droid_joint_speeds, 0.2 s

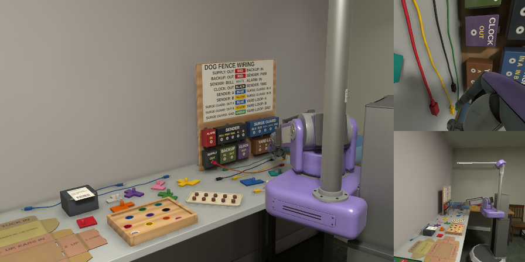R joints 48 74 103 -27 -18 -32, 498 -581 59, -17 -73 -66, 97 -22 -1, 7, tips 15 29 122, 15 66 123, 6 36 87, -8 32 78, -18 32 70. Torso joints 686. Base. Camera -370 1059 626, 64 -73 -22, -75 -66 -3

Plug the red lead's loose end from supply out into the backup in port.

[0.00, -0.01, 0.000, -0.06, 0.01, 0.04, 0.93, 0.000, 0.000, 0.000, 0.000, 0.000, 0.000, 0.000, 0.000, 0.000, 0.000, 0.000, 0.000, 0.000, 0.000, 0.000, 0.000, 0.000, 0.000, 0.00]
